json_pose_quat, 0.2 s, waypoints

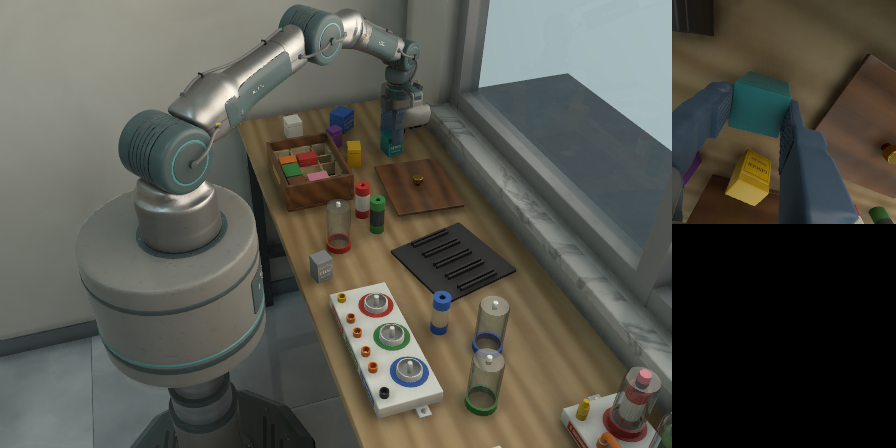R 541 539 54, 0 -1 -100, 32 -95 1, 50. Base. Camera 249 -1014 1000, 6 78 -62, 100 -9 -1
{"arm": {"position": [0.541, 0.539, 0.054], "rotation": [0.006, 0.987, 0.161, 0.000], "gripper": 0.050}, "base": [0.000, 0.000, 0.000]}

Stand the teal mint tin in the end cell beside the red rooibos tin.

{"arm": {"position": [0.540, 0.539, 0.077], "rotation": [0.006, 0.987, 0.159, 0.000], "gripper": 0.041}}
